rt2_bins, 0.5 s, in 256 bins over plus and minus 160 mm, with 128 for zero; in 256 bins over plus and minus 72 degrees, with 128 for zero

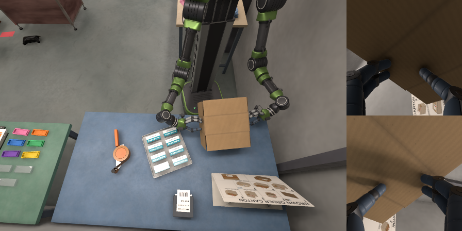R 636 -275 983, 22 97 9, -34 -1 94, 61, tips 0 -41 145, 12 36 146, -12 38 147. L 649 37 982, 15 -99 8, 34 -3 -94, 50, tips 0 36 144, 12 -31 145, -12 -32 146. Base. Camera 974 -471 1910, -42 4 -91, 15 99 -3

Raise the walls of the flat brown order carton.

0 143 130 136 131 165 111 145 128 132 128 128 126 128 128 126 127 141 131 135 129 165 148 142 128 132 129 128 123 129 128 124 129 128 128 128
